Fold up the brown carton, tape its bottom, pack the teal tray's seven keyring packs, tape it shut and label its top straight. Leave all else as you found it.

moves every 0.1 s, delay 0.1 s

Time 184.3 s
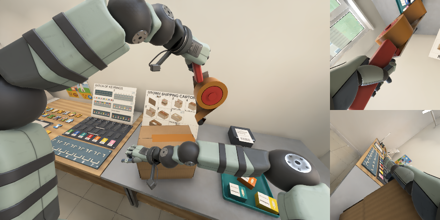C533 R471614323467593519419462545000t554580567i519568588m504571593r489566589e573565284 L531515355524524594409472530000t548447587i517471591m503479566r493483563e443519284 E517532

hold
hold
L500499497
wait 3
L502500499500500500500
L511506500500499502500e511502506
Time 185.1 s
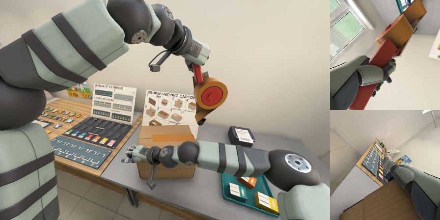C533 R471614323468593519419462545000t554580567i519568588m504571593r489566589e573565284 L531516355524524594409471530000t548447587i517471591m503479566r493483563e443519284 E517532

L527517501501499505500e525505513
L540529500501499507500e537509518
Rr499500500 L540533499500499508500e537512517
L527523497500500505500e526509511
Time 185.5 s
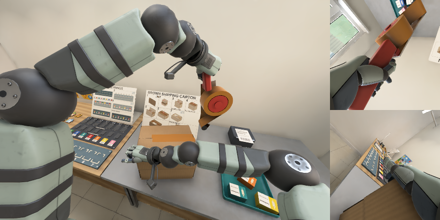C533 R471614323467593519419462545000t554580567i519568588m504571593r489565589e573565284 L543525356520525595412463529000t548447587i517470591m503479566r493483563e452521288 E517532

L510508496e510505506
R500501498
L498498498499500500500
Rr501500500
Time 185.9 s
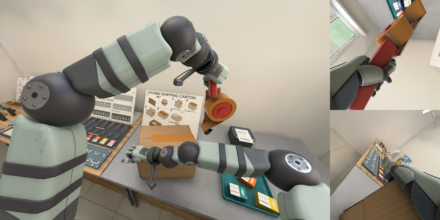C533 R471614323468593519419463545000t554580567i519568588m504571593r488566589e573565284 L547529355520525595413460529000t548447587i517470591m503479566r493483563e458523291 E517532

L504502499499500501500
R502503499 L515514499499500506500
R504504499 L526526500499500512500
R505504499 L529534500499500513500
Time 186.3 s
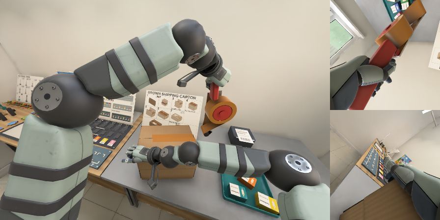C533 R472614323467593519419462545000t554580567i519568588m504571593r489566589e574566284 L553536356517528595417452529000t548447587i517470591m503479566r493483563e468524289 E517532

R505505499 L525537499500500511500
L517540499500500509500
L510537499499500506500
R501505499499500500500 L504522499499500503500
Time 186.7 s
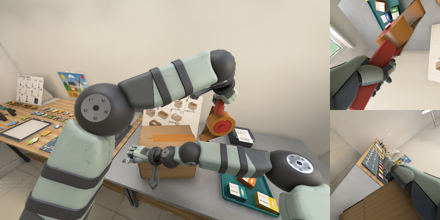C533 R472614323467593519419462545000t554580567i519568588m504571593r489566589e574565284 L561553356513530595425441529000t548447586i517470591m503479566r494483563e478528290 E517532

Rr500499500
hold
hold
Rr499498500
hold
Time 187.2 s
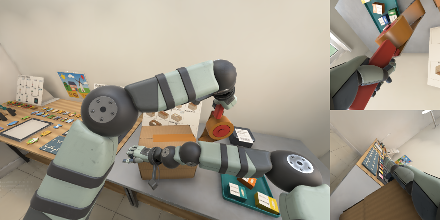C533 R472614323467593519419462545000t554580567i519568588m504571593r489566589e574566284 L562555356513530595426440529000t548447587i517470591m503479566r494483563e478528290 E517532

L499499500
L498499500
hold
hold
Rr501499500 L498500499500500501500
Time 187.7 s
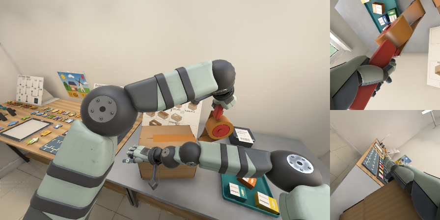C533 R472614323467593519419462545000t554580567i519568588m504571593r488566589e574566284 L561555356513530595425440529000t548447587i517470591m503479566r494483563e478528291 E517532

L491506498500500504500e497502505
L484512498499500507500e494502505
L482510499498500510500
L485504499499500511500
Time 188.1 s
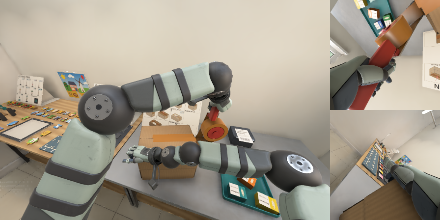C533 R472614323467593519419462545000t554580567i519568588m504571593r489566589e574565284 L557559356510531595430434529000t548447586i517470591m504479566r494483563e476528292 E517532

L491501498499500508500
hold
L494501499499500504500
Rr499499501 Li500504497
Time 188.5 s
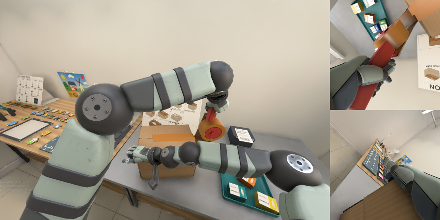C533 R472614323467593519419462544000t554580567i519568588m504571593r489566589e574565284 L555559356508531595433431529000t547446587i517469592m504479566r494484562e476527290 E517532

hold
L496500499
L496495500498501506500
Rr500498500 L496490501497501506500
Rr500498499 L496485500
